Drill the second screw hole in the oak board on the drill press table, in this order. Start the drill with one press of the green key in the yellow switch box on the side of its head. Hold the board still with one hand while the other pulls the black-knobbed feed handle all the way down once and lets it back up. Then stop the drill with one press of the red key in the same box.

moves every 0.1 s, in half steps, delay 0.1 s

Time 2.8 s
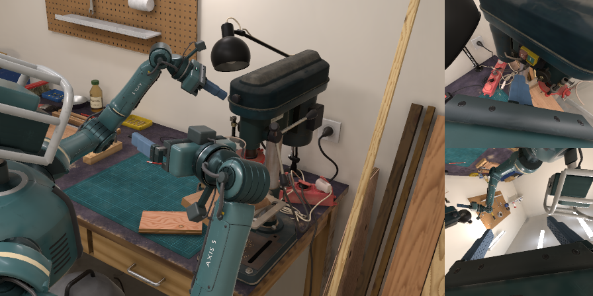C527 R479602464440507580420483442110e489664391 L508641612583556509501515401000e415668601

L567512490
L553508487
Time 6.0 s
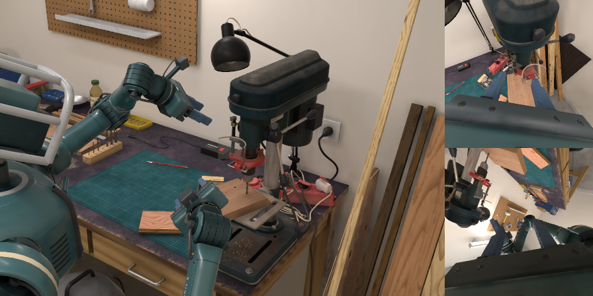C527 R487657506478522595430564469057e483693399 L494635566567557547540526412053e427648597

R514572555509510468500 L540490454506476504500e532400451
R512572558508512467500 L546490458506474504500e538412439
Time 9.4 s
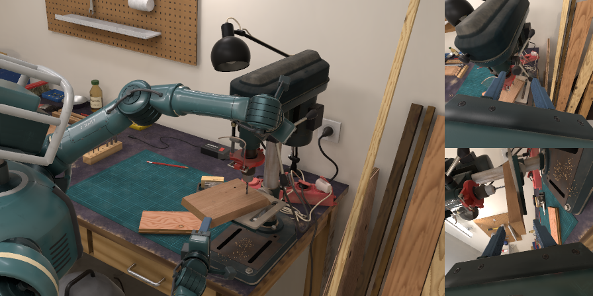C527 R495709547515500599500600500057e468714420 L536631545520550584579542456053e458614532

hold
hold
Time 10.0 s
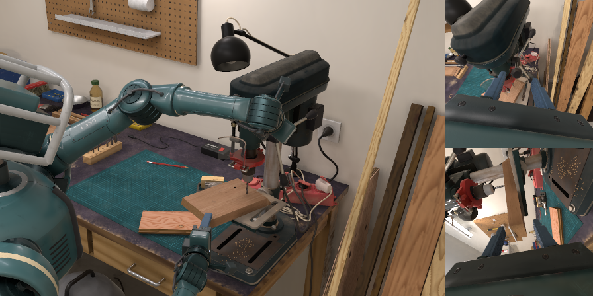C527 R496708553515500599500600500057e469713424 L536634549520550584579542456053e458615535

R507496560500502500500 L506520543
R505496545 L506514532
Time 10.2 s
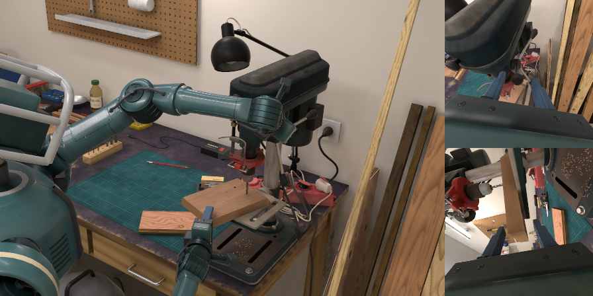C527 R496708561515500599500600500057e471709431 L537636555520550584579542456053e458616538

R501500523 L502506516
R501498508
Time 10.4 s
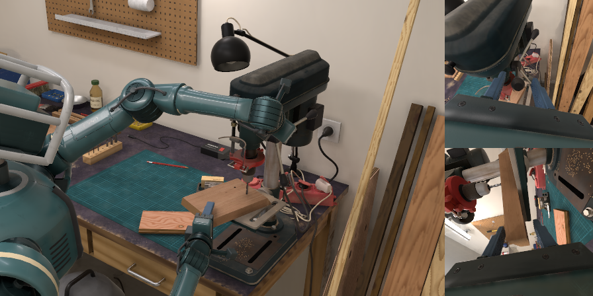C527 R497707565516500599500600500057e472707436 L538637558520550584579542456053e458616541

R502502499
hold
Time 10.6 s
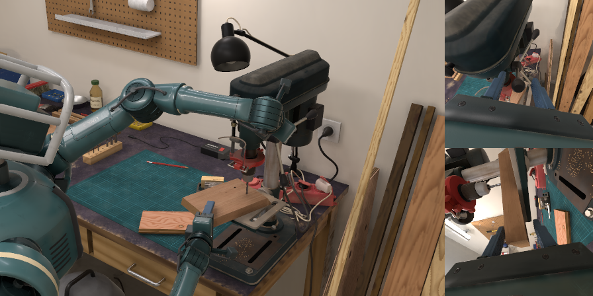C527 R497707565516500599500600500057e472706437 L538637558520550584579542456053e458616541

hold
R500500500500500500460 L500502500500500500460
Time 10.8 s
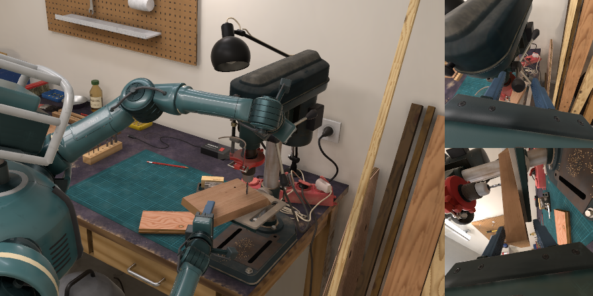C527 R497708565516500599500600500057e472706437 L538637558520550584579542456053e458616541

R500500500500500500460 L500500500500500500460
R500500500500500500460 L500500500500500500460
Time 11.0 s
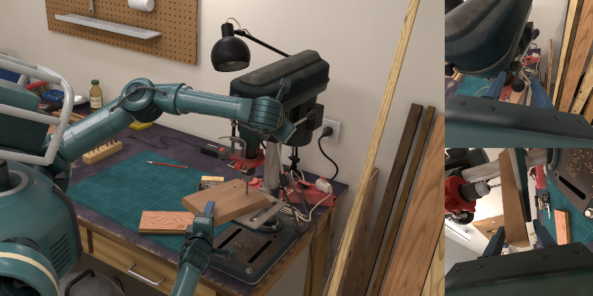C527 R497708565516500599500600500048e472706437 L538637558520550584579542456043e458616541

R500500500500500500460 L500500500500500500460
R500500500500500500461 L500500500500500500466
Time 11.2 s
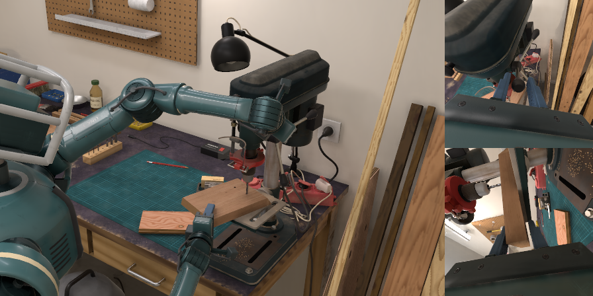C527 R497708565516500599500600500030e472706437 L538637558520550584579542456025e458616541

hold
hold
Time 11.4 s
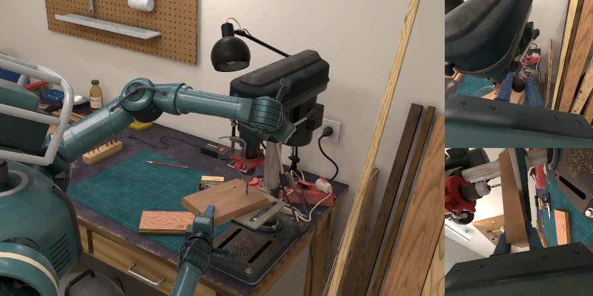C527 R497707565516500599500600500028e472706437 L538637558520550584579542456025e458616541

hold
L494516491502494495500
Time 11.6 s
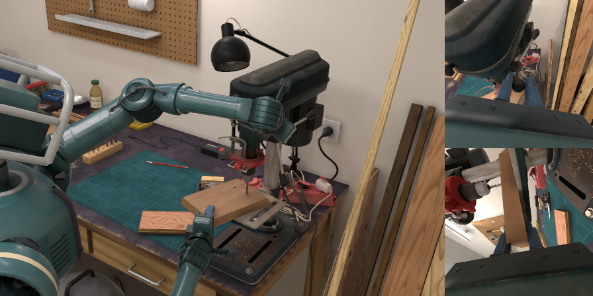C527 R497707565516500599500600500028e473706437 L538637558520550584579542456025e458616541

L487530484506488489500
L485542480507486486500
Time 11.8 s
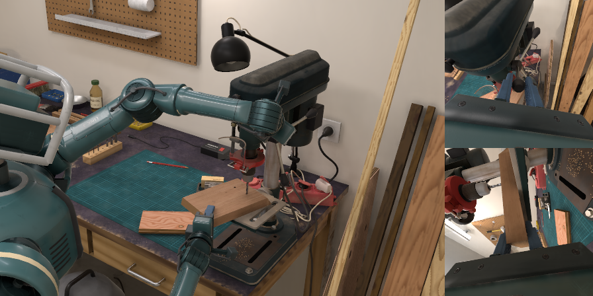C527 R497707565516500599500600500028e473705437 L537639557520548585581541458025e458617541

L487544484507486486500
L490546487507488486500
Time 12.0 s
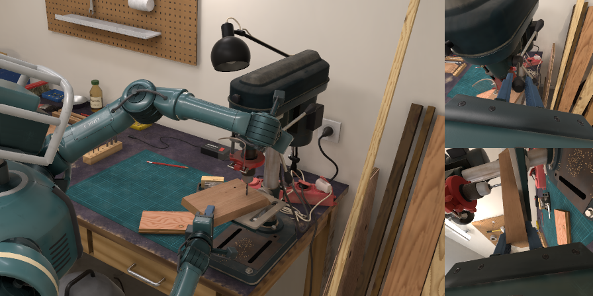C527 R497707565516500599500600500028e472706437 L535643555518544588585537463025e458617541

L491550489507488486500
L492558490505486485500
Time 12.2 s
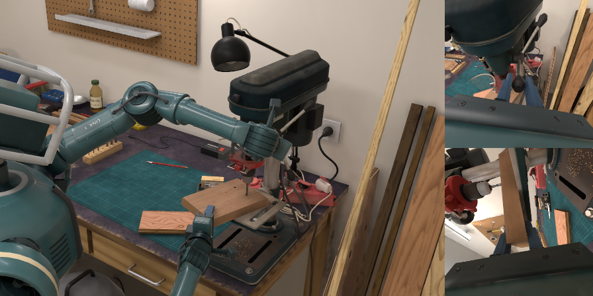C527 R497707565516500599500600500028e473705437 L535646554518540590589533468025e459618541

L494562491503486486500
L497566497503490486500
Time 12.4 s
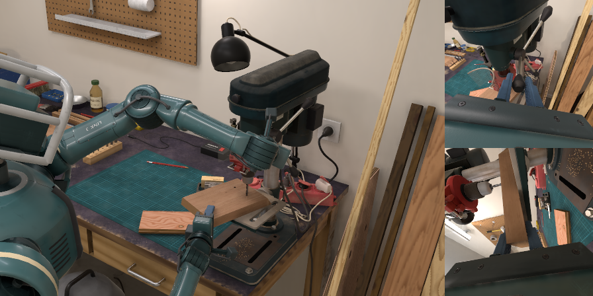C527 R497707565516500599500600500028e473705437 L534651553516536592592528472025e460620541

L500568500503492486500
L504568505502492484500
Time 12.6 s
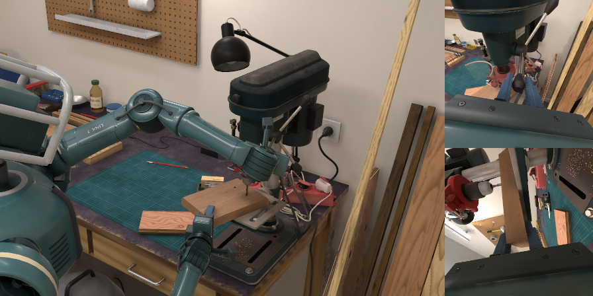C527 R497707565516500599500600500028e473705437 L534656553516532593595520477025e462624540

L506568509502494484500
L510568513502494484500
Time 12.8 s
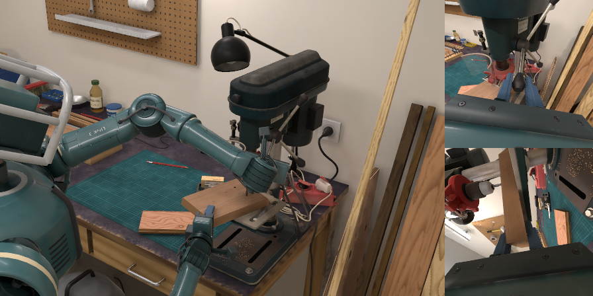C527 R497707565516500599500600500028e473705437 L534660553516530594596515479025e463626540

L513566516502496484500
L515566522501498482500
